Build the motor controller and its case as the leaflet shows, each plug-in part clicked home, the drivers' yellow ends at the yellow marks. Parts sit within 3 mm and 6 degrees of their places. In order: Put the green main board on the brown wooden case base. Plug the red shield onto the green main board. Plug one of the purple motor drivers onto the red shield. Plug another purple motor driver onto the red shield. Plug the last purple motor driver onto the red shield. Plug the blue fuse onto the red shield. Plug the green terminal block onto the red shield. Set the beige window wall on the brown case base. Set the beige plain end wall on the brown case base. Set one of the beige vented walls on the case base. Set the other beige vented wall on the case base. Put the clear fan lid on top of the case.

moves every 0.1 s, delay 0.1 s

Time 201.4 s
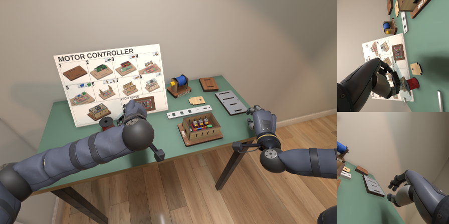C545 R582624362513564575512423563013t515533624i523561625m506561625r490540566l478539559e628565275 L463609346431561538453501412022t515479624i515430625m506455562r490457556l478458551e410596286 E486546

L550497506500518500500
L550499506500518500500
L551499506500518499500
L551500506500518499500e521494509
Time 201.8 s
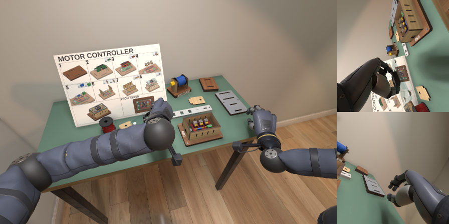C545 R582624362513564575512423563013t515533624i523561625m506561625r490540566l478539559e628565275 L486608349443561555431500428022t515479624i515430625m506455562r490457556l478458551e420594292 E486546

L550501506500518500500
L550503506500519500500
L550504507500519499500e519488509
L549506507500518499500e517474514
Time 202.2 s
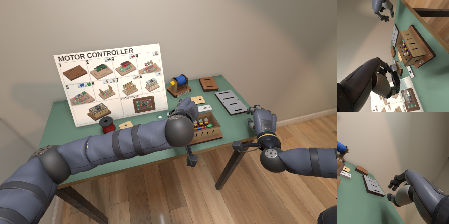C545 R582624362513564575512423563013t515533624i523561625m506561625r490540566l478539559e628565275 L509609352460561568414500449022t515479624i515430625m506455562r490457556l478458551e430592295 E486546

L545510507500516499500e517475512
L539514506500514499500e518488506
L524518503500510499500
L509519501
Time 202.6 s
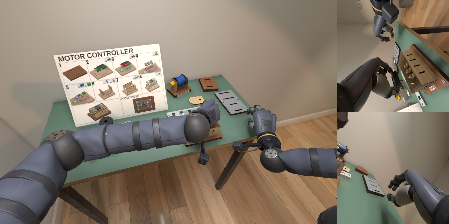C545 R582624362513564575512423563013t515533624i523561625m506561625r490540566l478539559e628565275 L530613355477561576404500471022t515479624i515430625m506455562r490457556l478458551e439584300 E486546

L501512501
hold
L499500500
hold
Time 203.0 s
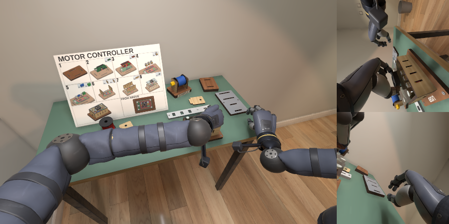C545 R582624362513564575512423563013t515533624i523561625m506561625r490540566l478539559e628565275 L533618355481561576403501475022t515479624i515430625m506455562r490457556l478458551e440586299 E486546

hold
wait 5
L500501500
L500502500
L500503499
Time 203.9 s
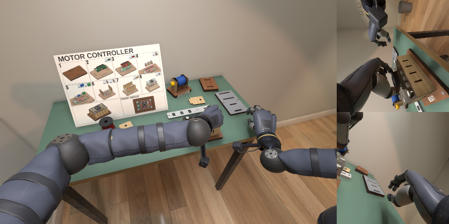C545 R582624362513564575512423563013t515533624i523561625m506561625r490540566l478539559e628565275 L533618355481561576403501475022t515479624i515430625m506455562r490457556l478458551e440586299 E486546

L499504499
L499505500
L500505500
hold
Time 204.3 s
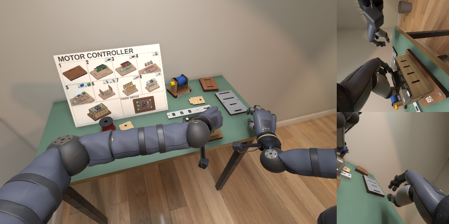C545 R582624362513564575512423563013t515533624i523561625m506561625r490540566l478539559e628565275 L532620355481561576403501475022t515479624i515430625m506455562r490457556l478458551e440587298 E486546

hold
hold
L500499500t500491498i501509498
L499498500t499500500i500501500
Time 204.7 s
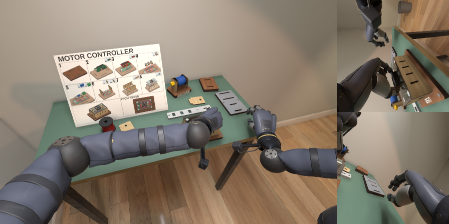C545 R582624362513564575512423563013t515533624i523561625m506561625r490540566l478539559e628565275 L533621355481562576403501475022t515479624i515430625m506455562r490457556l478458551e440588298 E486546

Lt500502500i500498500
Lt500502500i500497500
Lt500503500i500496500
Lt500506500i500493500m500501503r500501502l500501501
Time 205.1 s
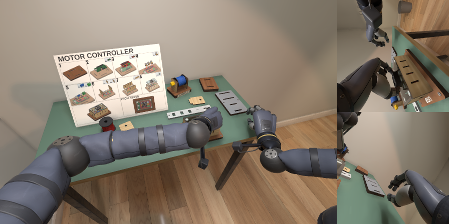C545 R582624362513564575512423563013t515533624i523561625m506561625r490540566l478539559e628565275 L532621355481561576403501475026t515482624i515427625m506455562r490457556l478458551e440588298 E486546

Lt500504500m500501507r500504504l500502505
Lm500502507r500501505l500501504
L500499500m500501507r500501503l501502504
L500492500m500500505r500499505l501501504
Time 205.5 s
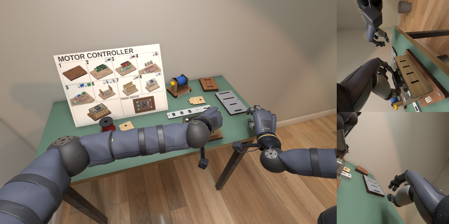C545 R582624362513564575512423563013t515533624i523561625m506561625r490540566l478539559e628565275 L532621355481561576403501475032t515486624i515421626m506457569r490459560l478460555e440588298 E486546

L500483499m500499504l501501504
L500472497l500500503
L500464493t500504500i500496500r500500502
L500462485t500512500i500488500l500500501e497478507
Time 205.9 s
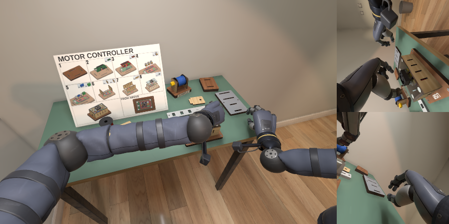C545 R582624362513564575512423563013t515533624i523561625m506561625r490540566l478539559e628565275 L532611355481561576403501475033t515486624i515420626m506456574r490459564l479461559e439584299 E486546

L500466477i500488500r500501501e496468509
L499476470r500501501e497474507
L499487467
L499499473
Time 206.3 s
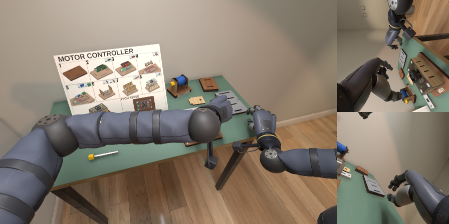C545 R582624362513564575512423563013t515533624i523561625m506561625r490540566l478539559e628565275 L532599344481561577403501475050t515497624i515408626m506456574r490460566l478461559e438573303 E486546

L500506482
L500506491
hold
hold
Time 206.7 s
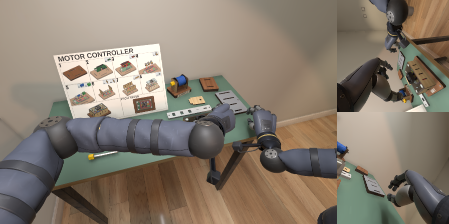C545 R582624362513564575512423563013t515533624i523561625m506561625r490540566l478539559e628565275 L532600337481561577403501475051t515498624i515408626m506456574r490460566l478461559e438575302 E486546

L500500500
hold
hold
hold
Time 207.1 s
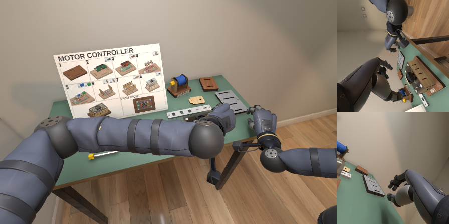C545 R582624362513564575512423563013t515533624i523561625m506561625r490540566l478539559e628565275 L532600337481561576403501475051t515498624i515408626m506456574r490460566l478461559e438575302 E486546

hold
hold
hold
hold
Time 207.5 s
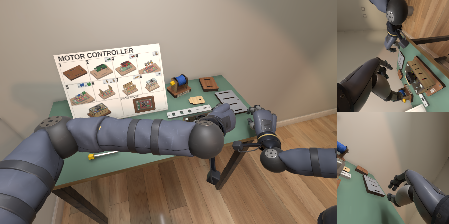C545 R582624362513564575512423563013t515533624i523561625m506561625r490540566l478539559e628565275 L532600337481561576403501475051t515498624i515408626m506456574r490460566l478461559e438575302 E486546

done
